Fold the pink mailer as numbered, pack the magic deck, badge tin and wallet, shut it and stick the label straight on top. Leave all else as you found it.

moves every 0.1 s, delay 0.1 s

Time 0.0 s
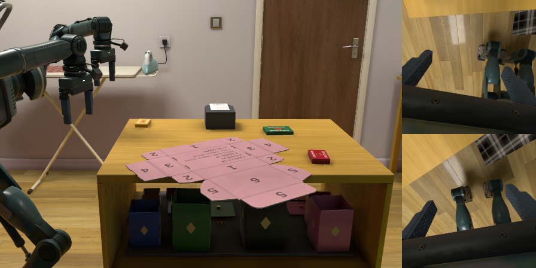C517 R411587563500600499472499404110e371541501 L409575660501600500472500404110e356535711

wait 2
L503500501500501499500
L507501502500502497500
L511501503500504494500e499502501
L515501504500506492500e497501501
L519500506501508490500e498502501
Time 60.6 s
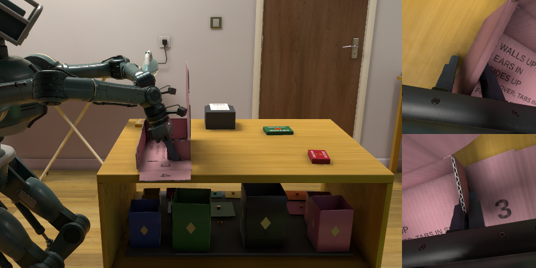C517 R483623572537593498496499400003e405556529 L474618630542591504524493403029e419566694

L505502501508511490500
L504503500508511490490
L503504501505507494490
L502506500502503498491
L502506500501501499492
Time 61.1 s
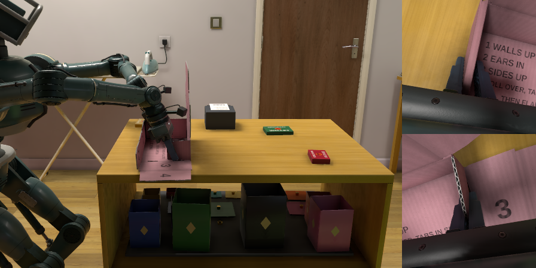C517 R483623572537593498497499400003e405556529 L475617630553584506509501400014e418564696

hold
L502506497501500499500
hold
L502507497
L504512499
L505517501501501500500
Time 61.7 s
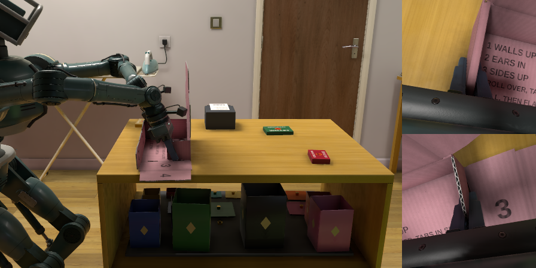C517 R483623572537593498496499400003e405556529 L476617631554584505508500400009e418564697

L505520501
L504522501503500500500
L504522501
hold
L503520501
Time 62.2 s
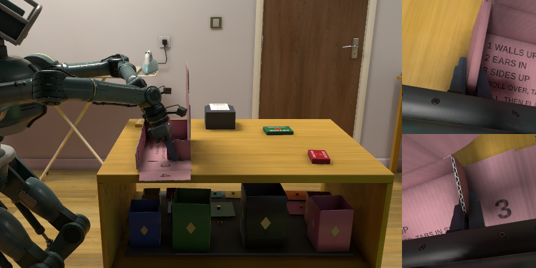C517 R483623572537593498496499400003e405556529 L476618631554584505507501400010e418565697

L503520502503499500506
L503520503506499501500
L503520505508498500510
L504519505508497499500
L504520504507497499500
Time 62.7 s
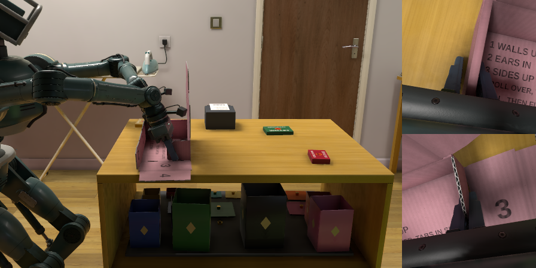C517 R483623572537593498496499400003e405556529 L476619632553584510508507401022e419564694

L504520503505498498500
hold
hold
R498513500 L505515498499500498500
R498507500499498503513 L506511495495501498485
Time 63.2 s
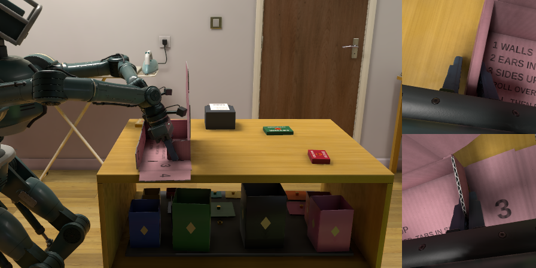C517 R483623572536593498496499400003e405556529 L476619632552585511508508401022e419564694

R498506500 L506507495494501497500
R496505500501498503500 L505505497495501497500
R482500499504498504500 L505505498497503498500
R468493496506499506500e486489475 L505505499500505498500
R462487495508500507500 L505506499501506498500
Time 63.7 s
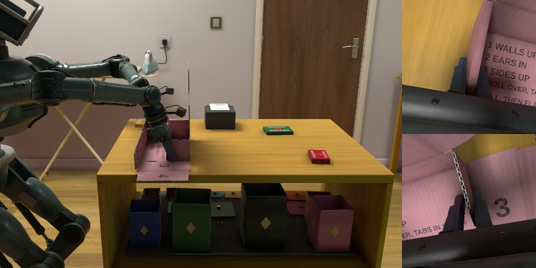C517 R478622571532595501498502400016e401553523 L478618630553585501503499400009e418565698

R462487495509500507484 L505506500500506498497
R467492486510502506500 L505506500500506498505
R473496476511503505500 L505506499501506498500
R479498472512501505500 L504506500501504498500
R483499471513499504500
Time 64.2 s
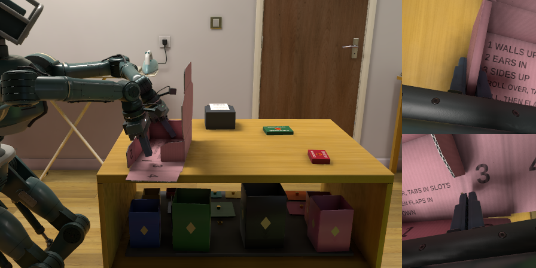C517 R460617563523596518494520402000e388554504 L480618629553585496492500400009e417565699

R485499470513499504500 L502511501
R486498472511499503500 L501515501500500499500
R492499483507499502500 L501516501
hold
hold
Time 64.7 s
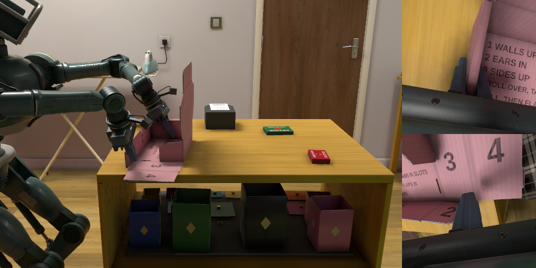C517 R453615550517591537495538408000e378560495 L480618629553584495491500400009e417565699

hold
hold
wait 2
R501501501
hold
hold
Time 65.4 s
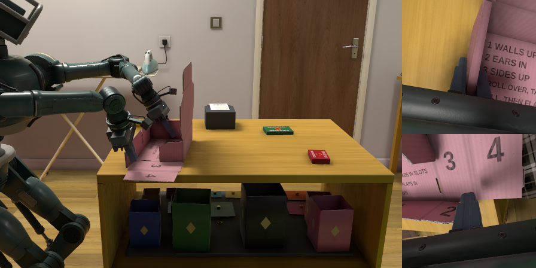C517 R453615551517592536495538407000e378560495 L480618629553584495492500400009e417565699

hold
R489501489e487498492
R475501482500501501500e473498484
R469501493
R471502511
R487502524
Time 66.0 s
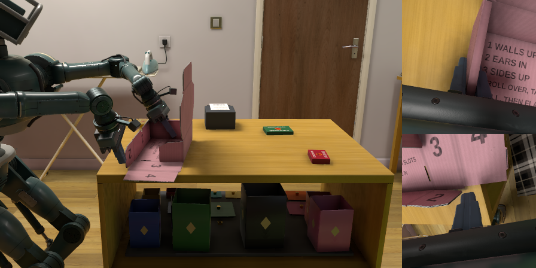C517 R442615547517592536494538408000e368559489 L480618629554584495492500400009e417565699

R507502527
R523501517
R533501505500499502500
R536500503501499503500
R535500509501499504500
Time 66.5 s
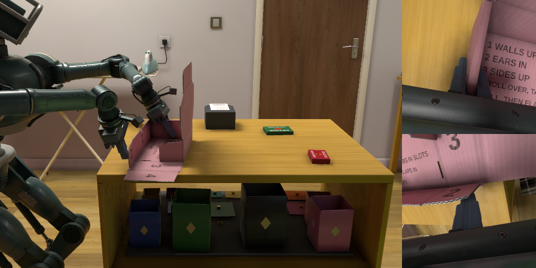C517 R450615556515592536494537408000e380559497 L480618629554584495492500400009e417565699

R532499518500500504500e531496527
R527499526500500504500e529495529
R519500530500499503500
R510501532500499503500
R502502532500500504500
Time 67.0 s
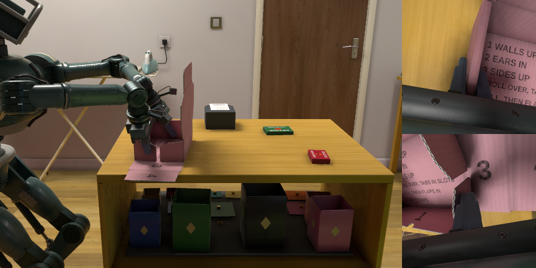C517 R463614570507593537492537408000e395557511 L480618629554584496492500400009e417565699

R494502531501500504500
R487502527501499503500
R484503521500499503500
R488502513
R495500506
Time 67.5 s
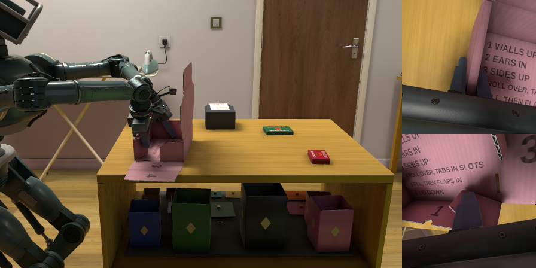C517 R457615582502593537491537408000e398557515 L480618629554584495492500400009e417565699

R505488498497500501500
R514474494493500500500e505481515
R517468492491500500500e505477519
R516470492491500500500
R511483495
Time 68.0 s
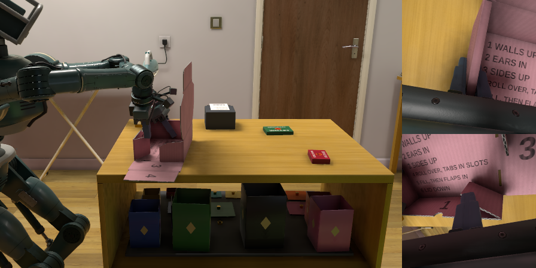C517 R462602580502597526491526404000e400548523 L480618629554584495492500400009e417565699

R505495499498500500500
hold
hold
hold
R502502500
